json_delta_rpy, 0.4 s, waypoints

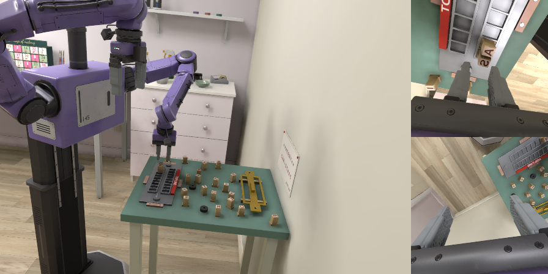R 391 -164 452, 0 0 -100, 0 100 0, 94. L 312 186 74, -9 14 -99, -89 -45 1, 31. Base. Camera 907 -857 666, -34 86 -38, 91 40 10

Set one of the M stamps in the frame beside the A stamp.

{"right": {"position": {"x": 0.5, "y": 0.8, "z": -0.1}, "rotation": {"roll": -0.1, "pitch": 0.0, "yaw": 0.0}}, "left": {"position": {"x": -13.3, "y": 74.1, "z": -2.3}, "rotation": {"roll": 10.2, "pitch": 3.9, "yaw": 14.1}}}
